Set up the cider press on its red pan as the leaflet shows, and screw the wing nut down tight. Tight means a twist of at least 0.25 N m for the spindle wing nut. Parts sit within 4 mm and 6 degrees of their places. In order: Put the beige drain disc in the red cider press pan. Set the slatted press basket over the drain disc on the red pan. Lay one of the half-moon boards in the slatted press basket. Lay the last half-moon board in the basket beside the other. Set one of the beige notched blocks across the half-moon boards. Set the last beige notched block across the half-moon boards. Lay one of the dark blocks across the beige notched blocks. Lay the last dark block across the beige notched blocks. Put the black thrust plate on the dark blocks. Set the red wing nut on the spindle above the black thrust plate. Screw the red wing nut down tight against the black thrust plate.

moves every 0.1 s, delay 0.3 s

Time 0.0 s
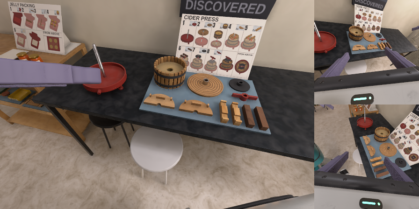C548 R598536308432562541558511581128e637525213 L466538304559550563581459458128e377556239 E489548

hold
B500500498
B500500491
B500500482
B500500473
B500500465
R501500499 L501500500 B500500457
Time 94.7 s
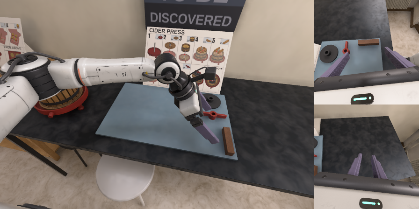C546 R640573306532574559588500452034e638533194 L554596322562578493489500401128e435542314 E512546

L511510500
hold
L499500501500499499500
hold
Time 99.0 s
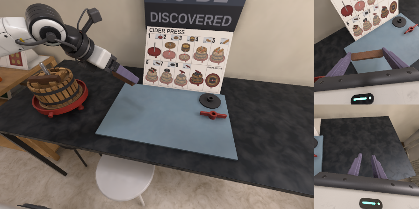C546 R640572306532574559588500452034e638534194 L469571363537578551582500443109e385529286 E512546

L435498526500479500500
L435499526501480501500
L435499526501479501500
L434500524500479500500
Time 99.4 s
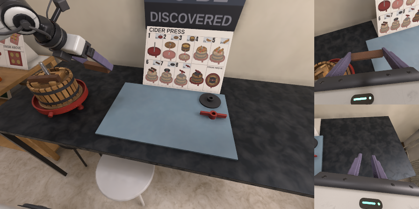C546 R640572306532574559588500452034e638533194 L440568375519578560596499471109e379529279 E512546

L436502519500483500500
L440503513501487501500e496499493
L447504503501491501500e493499488
L455506494500495501500
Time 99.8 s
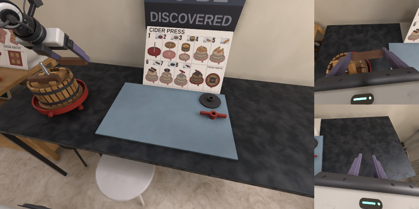C546 R640572306532574559588500452034e638533194 L411568385500578563600499501109e378530277 E512546

L470507492
L484505494
L493504495
L499505496
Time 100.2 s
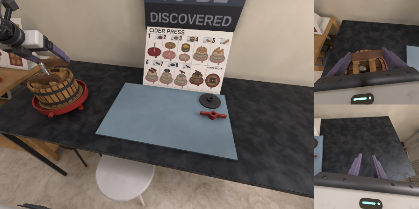C546 R640572306532574559588500452034e638533194 L389571385492578562599500512109e375530272 E512546

L500506497
L500506499
L500504499
hold
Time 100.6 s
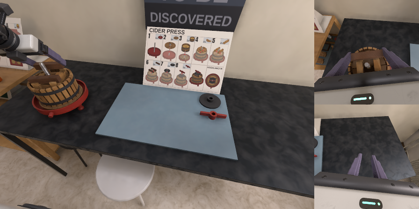C546 R640572306532574559588500452034e638533194 L387573383492578562599501512109e374531269 E512546

hold
hold
L500502500501500499500
L499504500
L499506500
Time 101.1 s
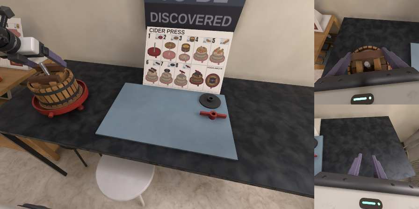C546 R640572306532574559588500452034e638533194 L387574382492578562599501512109e374532268 E512546

L500507500
L500507500500499500500
L500506500
hold
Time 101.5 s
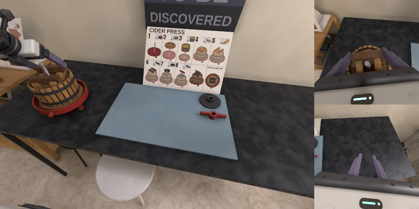C546 R640572306532574559588500452034e638533194 L386576382493577563599500512109e373532267 E512546

hold
L500501500500500500514
hold
L500500500
hold
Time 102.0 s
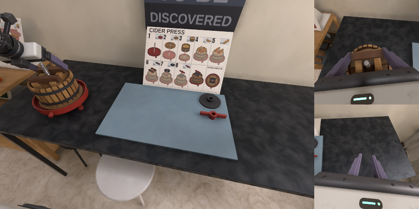C546 R640572306532574559588500452034e638533194 L386578382492577563599500513109e373532267 E512546

hold
hold
hold
L500489500
L503478500
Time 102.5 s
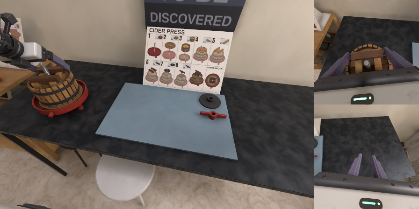C546 R640572306532574559588500452034e638533194 L386578382492577563599500513123e373532267 E512546

L515469499500501500500
L529466498500502500460
L540471497500503500460
L548478497500504500460
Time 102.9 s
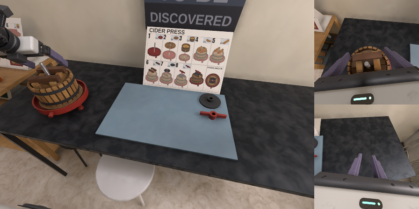C546 R640572306532574559588500452034e638533194 L387574382492577563599500513123e373532268 E512546

L554480497501506500460e509492515
L559479497502508500460e511490517
L562480496502509500477e513490519
L563483496501510500500
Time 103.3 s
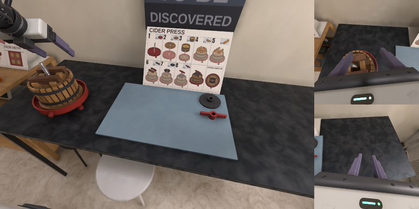C546 R640572306532574559588500452034e638533194 L406560381495577564600500508088e376529273 E512546

L563487496501510499500
L564493495501509499500
L565499495502509500500
L565504496502510500500e524494523
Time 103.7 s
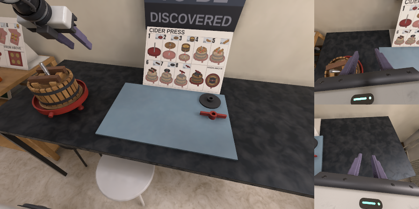C546 R640572306532574559588500452034e638533194 L433551380504575566600500494058e382525282 E512546

L565509495502510499500
L564512495502510499500
L563517495501509499500
L562519496501509499500
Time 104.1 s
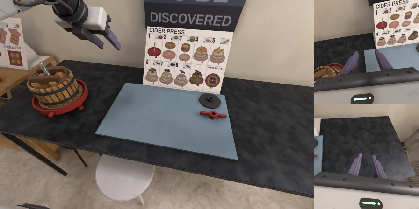C546 R640572306532574559588500452034e638533194 L462552379514573566598500480058e391522292 E512546

L561522495502510499500e531505519
L560524495502510499500
L559526495502509499500
L559528495502509499500
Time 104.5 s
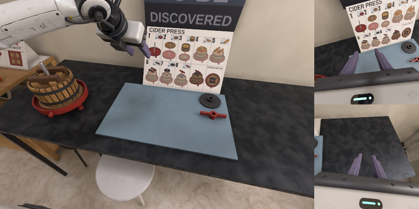C546 R640572306532574559588500452034e638533194 L490559377523572565594500466058e404524303 E512546

L558529495502510499500
L557529495502510499500e538513510
L557529495502509498500
L557529495502509498500
